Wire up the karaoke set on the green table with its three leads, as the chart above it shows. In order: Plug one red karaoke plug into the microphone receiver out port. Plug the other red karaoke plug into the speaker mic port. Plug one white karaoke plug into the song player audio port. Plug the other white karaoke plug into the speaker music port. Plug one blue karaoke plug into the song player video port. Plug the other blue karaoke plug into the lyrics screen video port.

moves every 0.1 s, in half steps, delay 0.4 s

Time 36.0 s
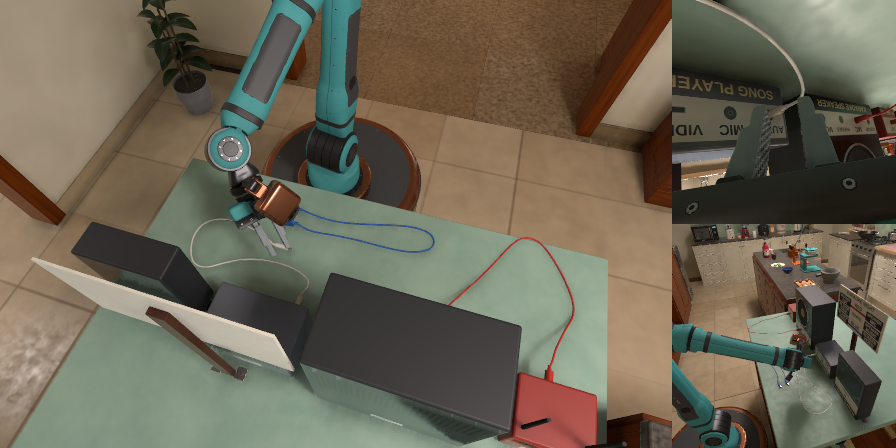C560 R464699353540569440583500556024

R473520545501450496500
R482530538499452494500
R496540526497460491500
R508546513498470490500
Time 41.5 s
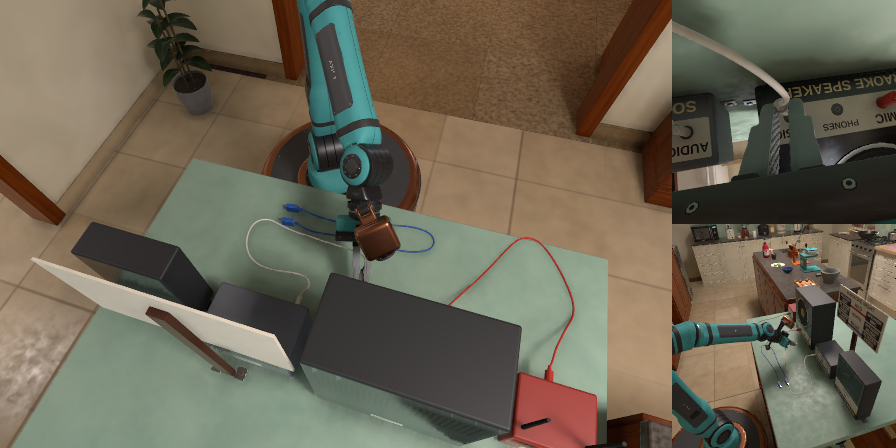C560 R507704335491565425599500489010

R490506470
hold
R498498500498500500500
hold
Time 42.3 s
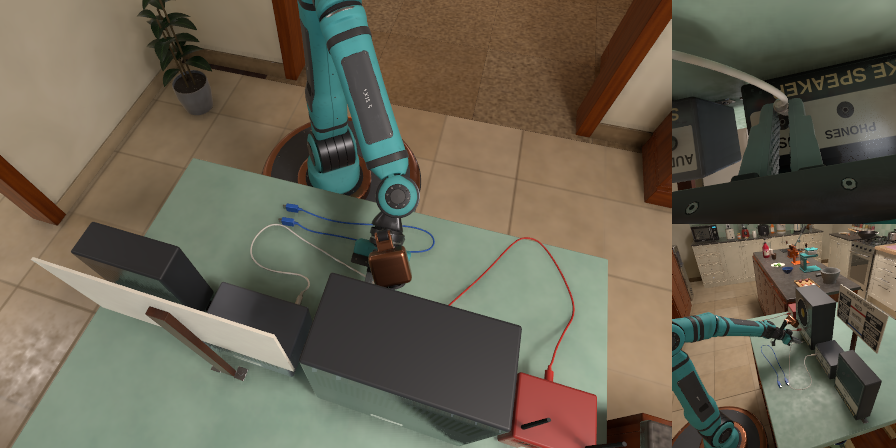C560 R509708323473557423594500467010

R480486485
R486492484
R490496482
R491496480
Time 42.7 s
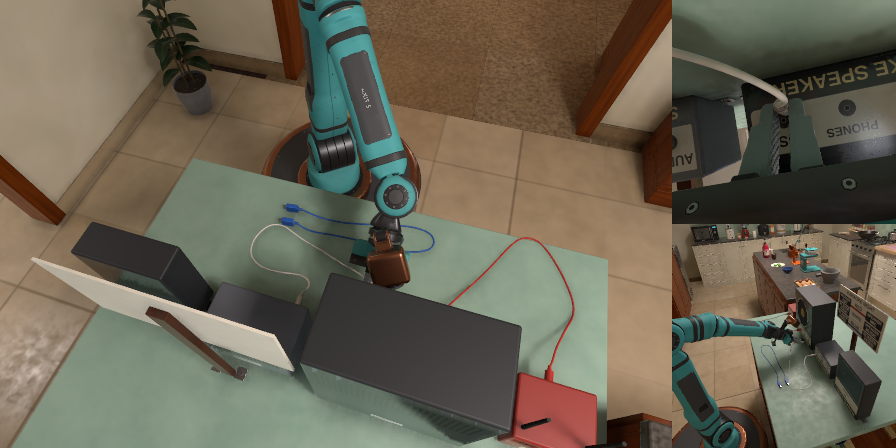C560 R508708322473557423595500467010

R491496478
R491496478
R491498478
R492498483
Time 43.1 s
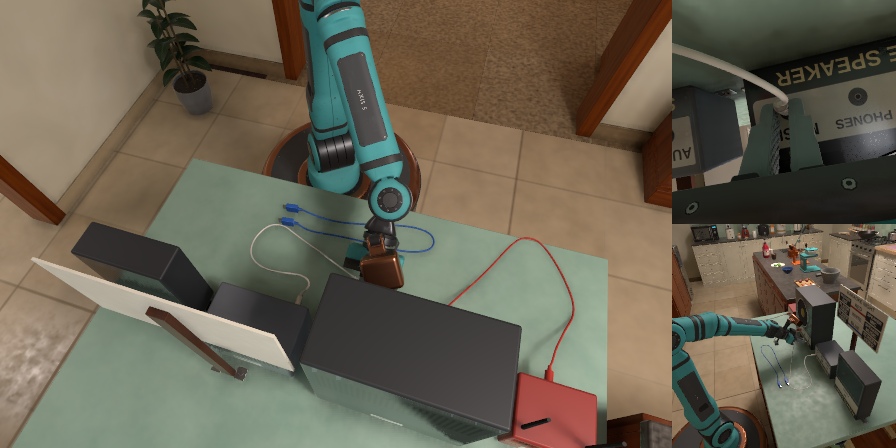C560 R505706319472557423594500466010

hold
hold
R498496498
R499496504498500502500
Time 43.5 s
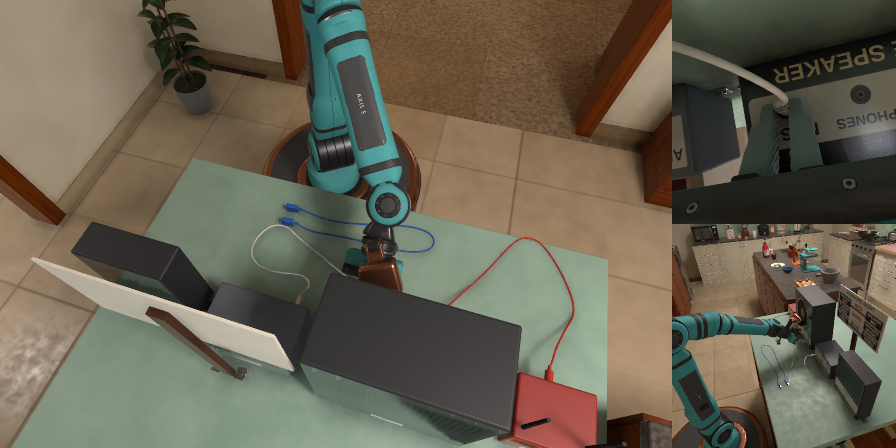C560 R505706316473558423594500466010

hold
hold
hold
R499496504500500500514
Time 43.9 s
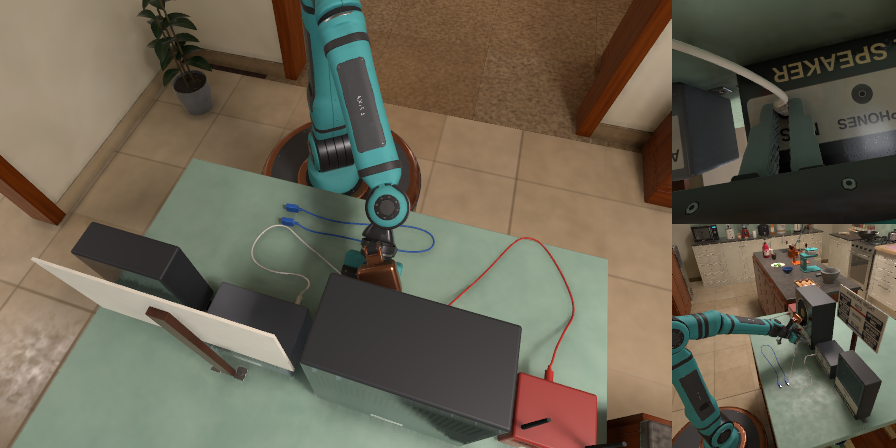C560 R504706315473558423594500466010

hold
hold
R500498502
R502490512500504500500
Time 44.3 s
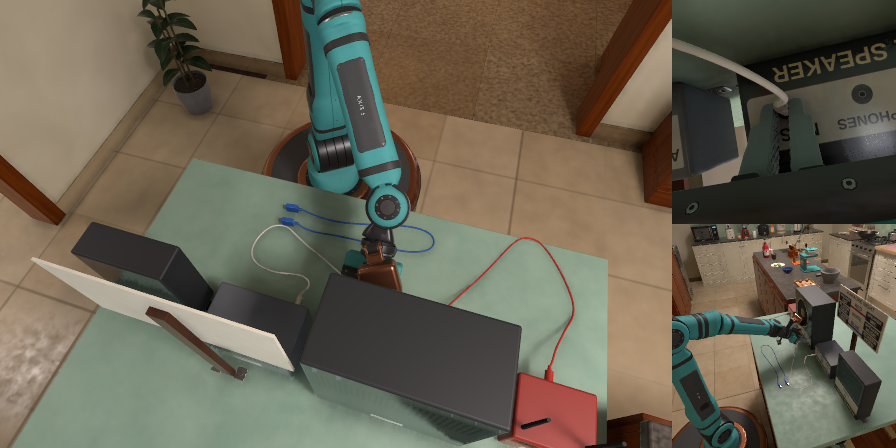C560 R504706315473557423594500467011

R507474531505510497500
R510456554509520495500
R507444576513530494500
R496452584513538494500
R479470584511544494500
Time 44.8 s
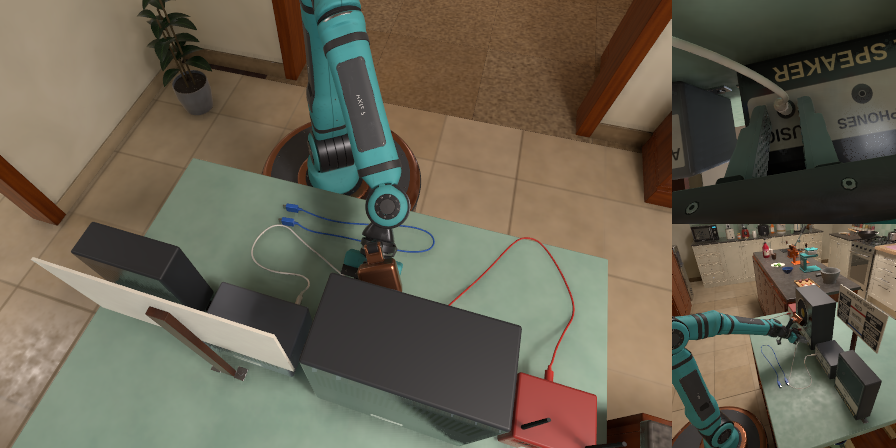C560 R504706316472557423594500466024

R466486578509546495500
R457496572507548495500
R453498572507548497500
R451500572505548497500
